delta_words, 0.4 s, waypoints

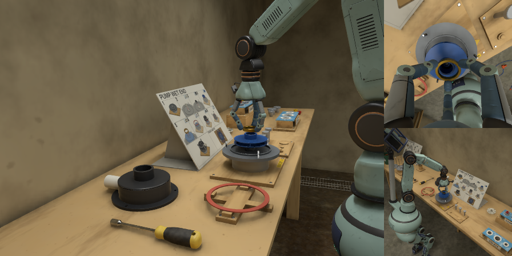R 186 221 939, 0 100 1, 100 0 -5, 49, tips 0 -31 147, 28 16 147, -30 17 146. Base. Camera 372, -1 23 97, 100 4 0

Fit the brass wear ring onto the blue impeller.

R left 2 down 3 near 3 tipaway 0 close 15t500506498i494495498m506496499 B500500500
